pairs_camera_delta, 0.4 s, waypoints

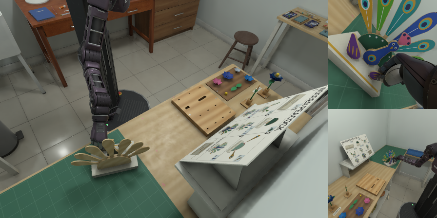R -269 165 820, -27 79 55, 28 61 -74, 0, tips 13 34 104, 20 43 106, 5 44 105, -8 36 47, -18 35 42. Base. Camera 791, 8 -62 -78

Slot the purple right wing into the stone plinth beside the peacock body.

position x=+0 y=+2 z=+3 rotation rx=+0.1 ry=+0.0 rz=+0.0 thumb thumb_x=+8 thumb_y=+39 thumb_z=-27 index index_x=-8 index_y=-25 index_z=-15 middle middle_x=-2 middle_y=-20 middle_z=-14 ring ring_x=+0 ring_y=+0 ring_z=+0 little little_x=+0 little_y=+0 little_z=+0 | base forward=+0 left=+0 turn_left=+0.0
